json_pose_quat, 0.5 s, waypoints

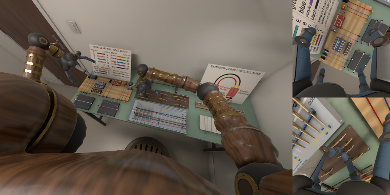R 564 168 875, 0 0 -100, 100 2 0, 7, tips 0 -13 179, 146 0 157, 0 13 179, -146 0 157. L 520 633 1063, 21 -27 -94, -37 -91 18, 195, tips 0 110 179, 110 0 179, 0 -110 179, -110 0 179. Base. Camera 101 22 1635, 48 12 -87, 25 -97 0
{"right": {"position": [0.564, 0.168, 0.875], "rotation": [0.001, -0.701, -0.713, 0.002], "gripper": 0.007, "thumb": [0.000, -0.013, 0.179], "index": [0.146, 0.000, 0.157], "middle": [0.000, 0.013, 0.179], "ring": [-0.146, 0.000, 0.157]}, "left": {"position": [0.520, 0.633, 1.063], "rotation": [0.117, 0.969, -0.174, 0.128], "gripper": 0.195, "thumb": [0.000, 0.110, 0.179], "index": [0.110, 0.000, 0.179], "middle": [0.000, -0.110, 0.179], "ring": [-0.110, 0.000, 0.179]}, "base": [0.000, 0.000, 0.000]}

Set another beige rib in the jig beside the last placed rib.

{"right": {"position": [0.564, 0.169, 0.849], "rotation": [0.000, -0.700, -0.714, -0.001], "index": [0.146, 0.000, 0.158], "middle": [0.000, 0.014, 0.179], "ring": [-0.146, 0.000, 0.158]}}
